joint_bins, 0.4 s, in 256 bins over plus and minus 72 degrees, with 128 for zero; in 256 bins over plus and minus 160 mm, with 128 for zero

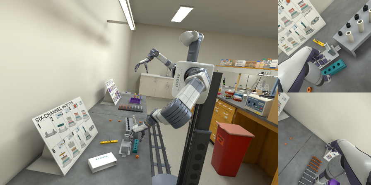R joints 82 103 -51 129 -86 80 -151, 376 -409 462, 0 0 -100, 100 0 0, 96, tips 15 -12 123, 21 106 124, 4 106 125, -13 107 122, -28 104 102. L joints 56 52 -111 126 1 -69 98, 376 163 49, 0 0 -100, -100 10 0, 37, tips 14 -21 125, 21 -72 125, 4 -73 125, -12 -73 122, -28 -75 109. Torso joints 805. Base. Camera 435 1026 565, -4 -98 -22, -99 2 12

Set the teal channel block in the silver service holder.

128 128 128 128 128 128 128 255 128 128 128 128 128 128 128 128 128 128 128 128 128 128 128 123 125 128 120 125 131 130 68 129 122 128 128 132 128 128 132 128 128 132 128 128 131 128 128 128 128 128
